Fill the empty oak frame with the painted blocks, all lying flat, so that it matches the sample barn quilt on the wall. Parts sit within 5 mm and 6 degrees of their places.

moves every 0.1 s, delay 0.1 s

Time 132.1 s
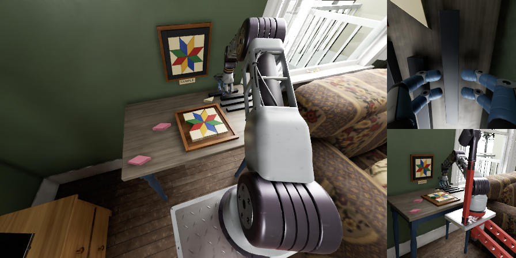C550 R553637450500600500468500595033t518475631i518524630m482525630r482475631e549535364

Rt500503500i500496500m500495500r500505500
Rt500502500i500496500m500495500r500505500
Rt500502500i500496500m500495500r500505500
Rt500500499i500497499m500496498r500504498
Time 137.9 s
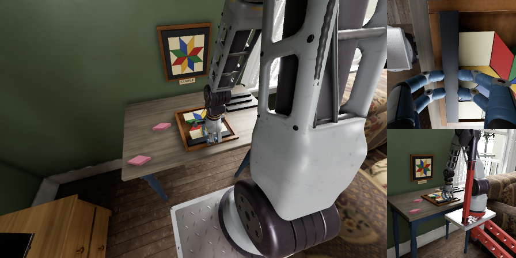C550 R521633347500600500469500595021t518481630i518518630m482518630r482481630e530482314

hold
R500499500t500506497i500490496m500490496r500511495
Rt501500500i500499500m500499500r500501500
R500499500t500499500i500501500m500501500r500499500
R500498500
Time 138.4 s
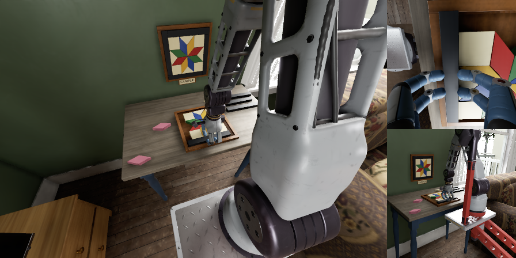C550 R521633347500600500469500595021t519481630i518518630m482518630r482481631e530482314

R500495501t500498500i500502500m500502500r500498500
R501492504t500496500i500504500m500504500r500496500
R501488514500499500500t500493500i500508500m500508500r500493500
R502485526500498500500t500491501i500510500m500510500r500490500
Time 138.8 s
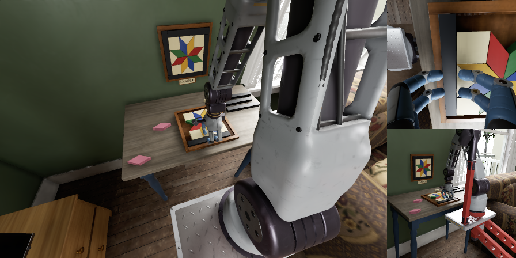C550 R522630349500600500469500595027t519478630i518521630m482521630r482478631e531481312

R504488540500498500500t500490503i500512503m500512503r500489503
R505493551500497500500
R505498558500497500500r500495502
R506500561500497500500
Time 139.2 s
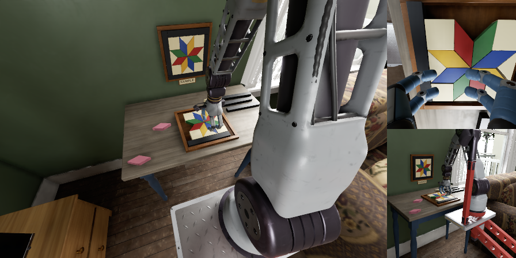C550 R523625368500600500465500594049t519467633i518533633m482533633r482467633e533483316

R506500562500496500500
R506500562501496500500
R505501562501497500500
R506501562501497500500
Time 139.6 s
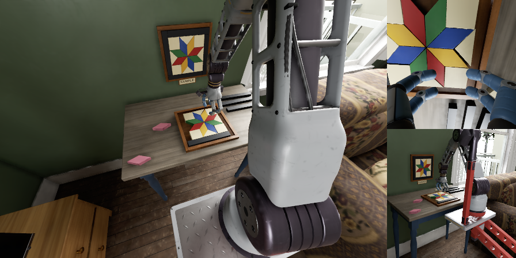C550 R525625395500600499460500592051t519466633i518534633m482534633r482466633e534492330

R506501560501496500500
R505503556501496500500
R504505546
R503506533501499500500
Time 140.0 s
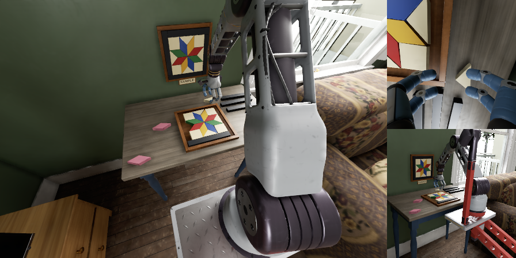C550 R527626421500600499455500590051t519466633i518534633m482534633r482466633e535505345

R501504519
R500503508500499500500
R500501502
hold
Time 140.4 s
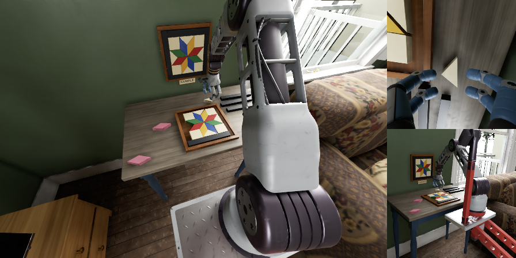C550 R527628428500600499454500589051t519466633i518534633m482534633r482466633e535512351

hold
R500500500
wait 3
R500502500t500504497i500497497m500497497r500503497
R500505500t500506497i500495497m500495497r500505497
R499510500t500505498i500495498
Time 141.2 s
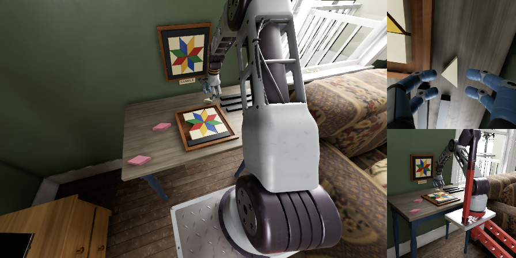C550 R527628428500600500454500589047t519469632i518532632m482532632r482468632e535513351

R499513501501499500500t500502500i500496500m500496500r500504500
R500515501t500501500i500495500m500495500r500505500
R500514500t500505500i500495500m500495500r500505500
R500511500i500495500m500495500r500505500
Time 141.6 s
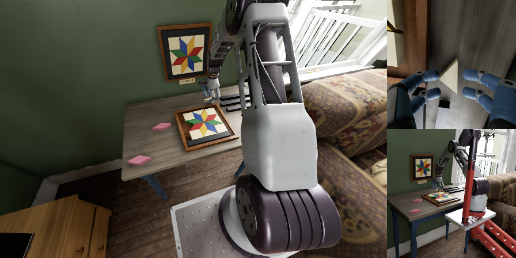C550 R527634428500600500453500589038t519472631i518527631m482527631r482473631e535515353

R500506500i500495500m500495500r500505500
Rt500502500i500495500m500495500r500505500
R500501499t500502500i500495500m500495500r500505500
Rt500503500i500495500m500495500r500505500
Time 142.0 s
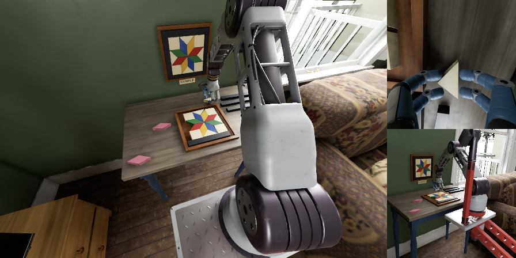C550 R527637428500600500453500589028t519477631i518521631m482521631r482479631e535517354

R500500500t500503500i500495500m500495500r500505500
Rt500504500i500495500m500495500r500505500
Rt500499500i500495500m500495500r500505500
Rt500502499i500496498m500495498r500505498
Rt500507495i500488493m500488493r500512493
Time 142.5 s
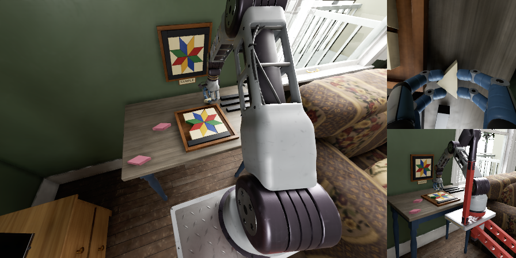C550 R527637428500600500453499589021t519480631i518517631m482517631r482483632e535517354

R500500500t500510494i500486491m500486491r500516490
R500496500
R500491500i500487493
R499483498500499500500
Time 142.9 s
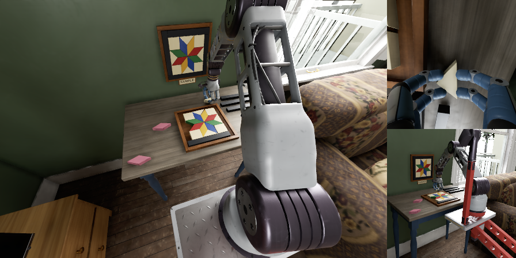C550 R527636428500600500453500589020t519480631i518515630m482516630r482483631e535516353

R497476495500497500500r500517490
R492476486500491500500t499510494i500486492m500486492r500517489
R486481476499484499500t499511494
R480488463499475499500m500485492r500518489
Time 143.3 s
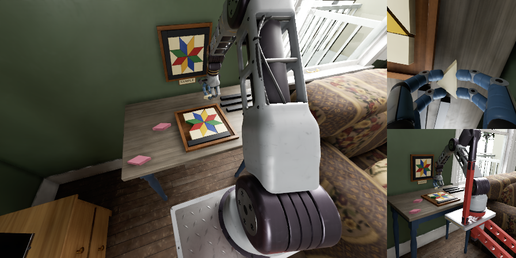C550 R525627425500600501448499585020t519479631i518515630m482516630r482483631e534510348

R474495454500468500500i500485492
R471498448500465500500t500513493i500484491m500483491r500519487
R470500446499464500500t500514492i500482490m500482490r500521486
R470500445499463500500m500481489
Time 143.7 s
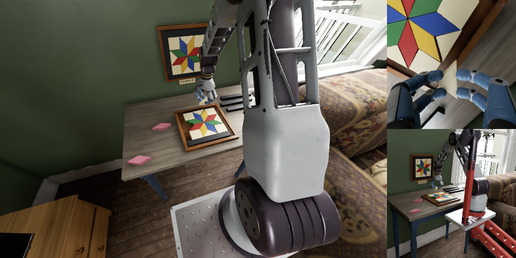C550 R515624406500600501416500554020t518479631i518515630m482516630r482483631e529498337

R470500446500464500500r500521485
R470500447500465500500
R472502450499466500500
R478503460499473500500
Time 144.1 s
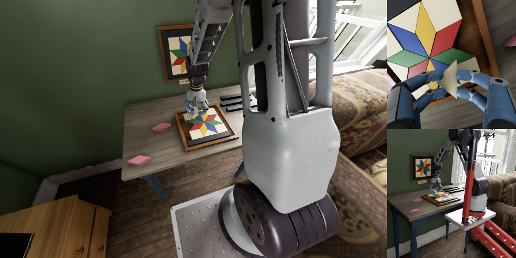C550 R502624382501600501400500502020t518479631i518515630m482516630r482483631e522489324

R484504471499480501500
R491504483499488501500
R496502493
R498501498500499500500
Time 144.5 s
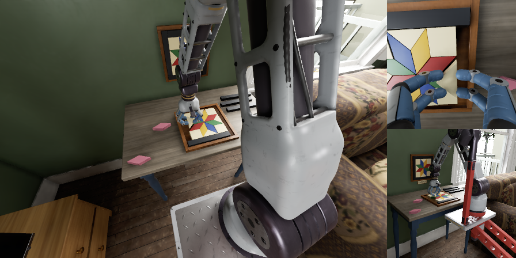C550 R495626368500600500405500470020t518479631i518516630m482516630r482483631e519487318

hold
hold
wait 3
Rt500514491m500482490
hold
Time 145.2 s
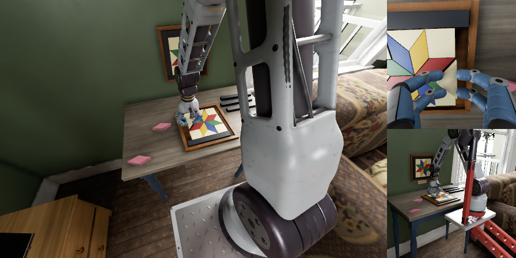C550 R495626368500600500405500469020t518479631i518516630m482516630r482483631e518487318

hold
R500501500
R499503499
R499507499500501500500
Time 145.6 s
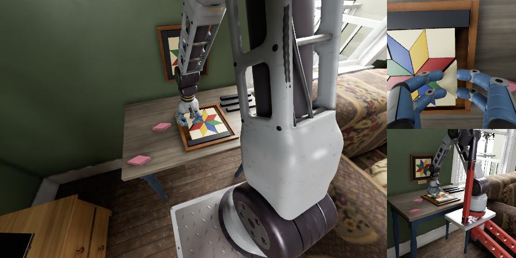C550 R495626368500600500405500469020t518479631i518516630m482516630r482483631e518487318

R499510499
R499511500
R500509500
R501507501
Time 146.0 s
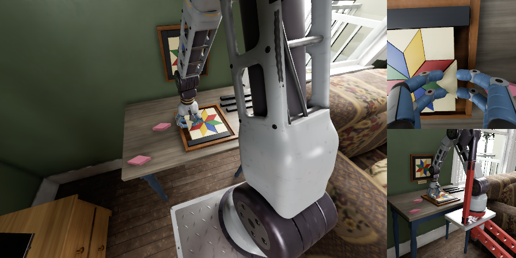C550 R494630367500600500405500470021t518479631i518516630m482516630r482483631e517489320

R502504501
R502502501
R502501500
hold
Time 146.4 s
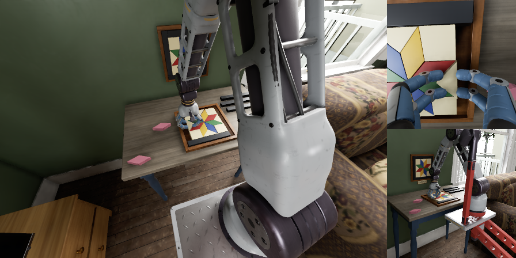C550 R495632368500600500405500470021t518479631i518516630m482516630r482483631e517490322

R500501500
hold
Rr500522484
hold
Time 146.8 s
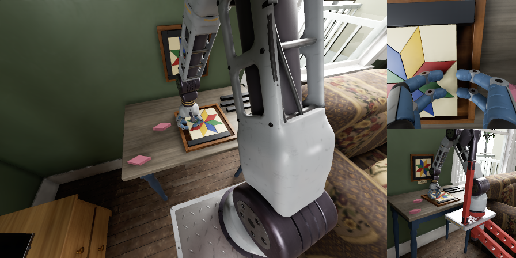C550 R495633368500600500405500470021t518479631i518516630m482516630r482483631e517490322

hold
R500499500t500508496i500490496m500490496r500512493
Rt500500501i500499500m500499500r500501500
R500499500t500499500i500501500m500501500r500499500
R500498500
R501495501500501500500t500498500i500502500m500502500r500498500
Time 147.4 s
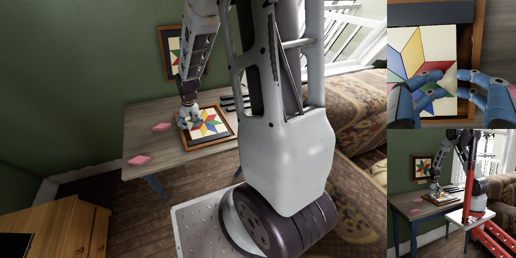C550 R495632368500600500405500470021t518479631i518516631m482516631r482483632e517490322

R504492502500503500500t500497500i500505500m500504500r500496500
R513488507499508500500t500495500i500508500m500507500r500493500
R524486513499514500500t500497499m500507500r500494499
R537489520500523500500t500499499i500505500
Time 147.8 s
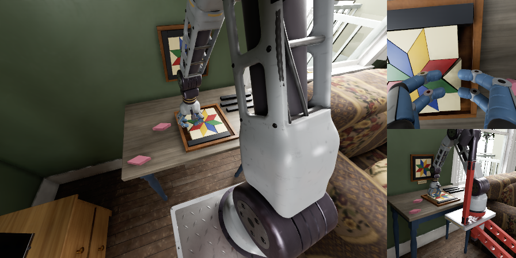C550 R498629369500600500403500476028t518476631i518520631m482520631r482479631e519488321

R547494525500530500500
R553498529500533500500
R555499530500534499500
R556500530500535499500
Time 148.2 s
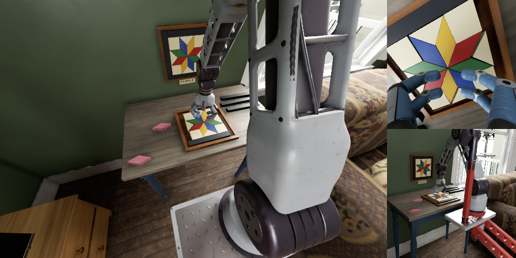C550 R517625380499600500401499517034t518474630i518525631m482525631r482475630e530488324

R556500530500535499500
R555500530500535499500
R555500530501534499500
R554502529501533500500
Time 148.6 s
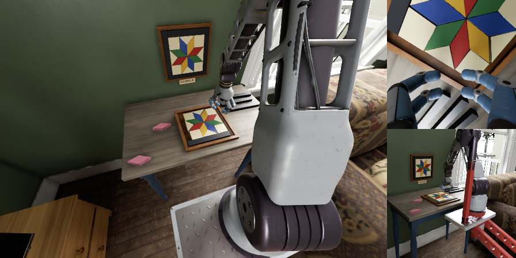C550 R541625394500600499424500565034t518475630i518525631m482525631r482475630e542492331

R551503527500532500500
R541504523500526499500
R530505517500519499500
R517505509501511499500
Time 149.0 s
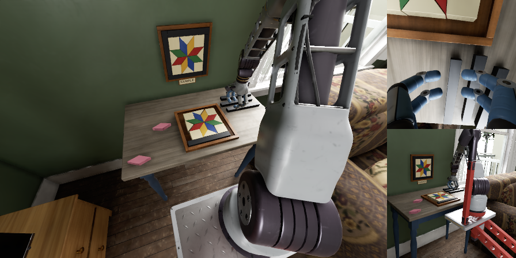C550 R562626406500600499462500592034t518475630i518525631m482525631r482475630e553499338

R508504504501505500500
hold
hold
hold
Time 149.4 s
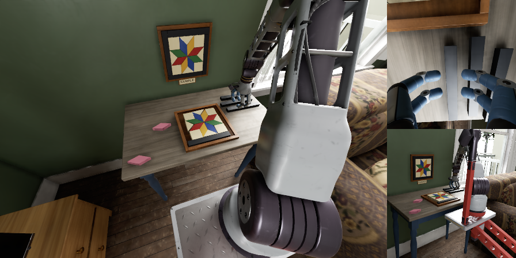C550 R567628408499600500472500596034t518475630i518525631m482525631r482475630e556501340

hold
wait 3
R503500501
R506500502
R511500503
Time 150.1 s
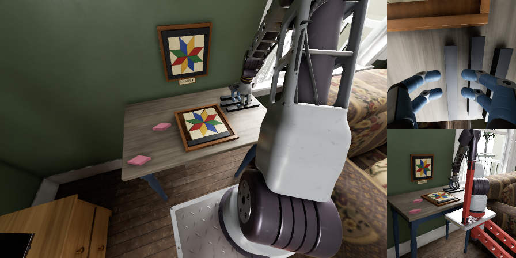C550 R568628409500600500472500596034t518475630i518525631m482525631r482475630e556501340

R515500504
R517502505500499499500
R517505505
R515509505
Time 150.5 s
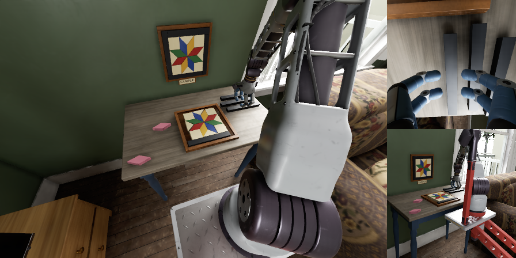C550 R573628410500600500471500596034t518475630i518525631m482525631r482475630e559503341

R510513503
R505515502
R502514501500500500500
R500511500
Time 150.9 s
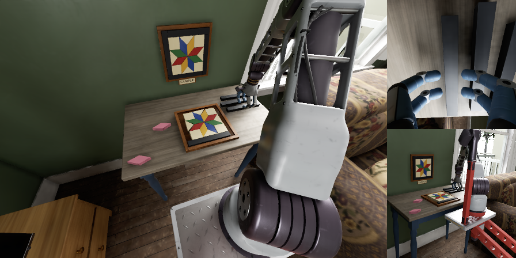C550 R578633412500600500471500596034t518475630i518525631m482525631r482475630e562507344

R500507499
hold
hold
hold
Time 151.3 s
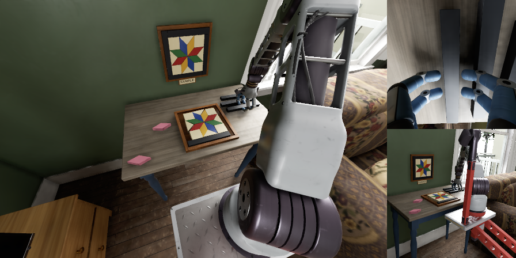C550 R578637412500600500471500596034t518475630i518525631m482525631r482475630e562509346

Rt500505500i500496500m500496500r500503500
Rt500506500i500495500m500495500r500505500
Ri500495500m500495500
Rt500503500i500495500m500495500r500505500
Ri500495500m500495500r500505500
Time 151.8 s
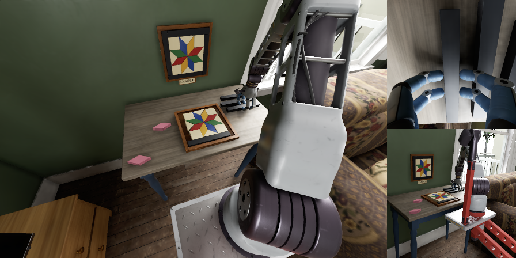C550 R578637412500600500471500596025t518480630i518521631m482521631r482479630e562509346

Rt500497500i500500499m500499500r500505500
Rt500501499i500494497m500494497r500505498
Rr500505497
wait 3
R500497500i500495498m500495498r500506497
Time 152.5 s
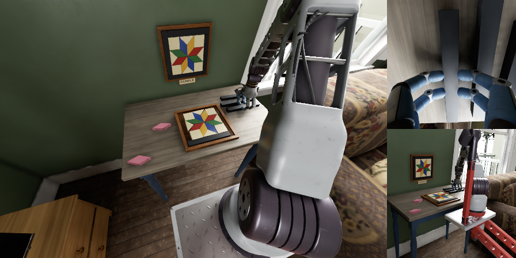C550 R578636412500600500471500596022t518480630i518518630m482518630r482481630e562508345

R500492500t500502499i500494498m500494498r500507497
R499483500t500503498i500493497m500493497r500508496
R497476498500503500500r500509496
R491476492500512500500t500504498i500492496m500491496r500510496
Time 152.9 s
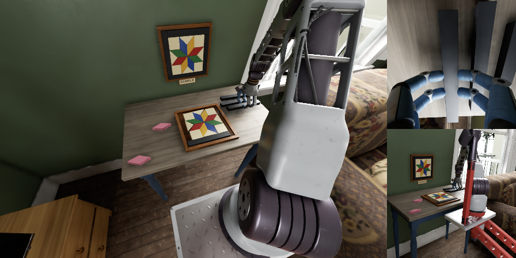C550 R578631411500600500472500596021t518480630i518518630m482518630r482481630e562506344

R484481485500522500500i500491495m500491495r500510495
R474488476500533500500t501505497i500490495m500490495r500511495
R466495469500543500500t501506497m500489494r500512494
R462498464499549501500i500489494m500488494r500513494
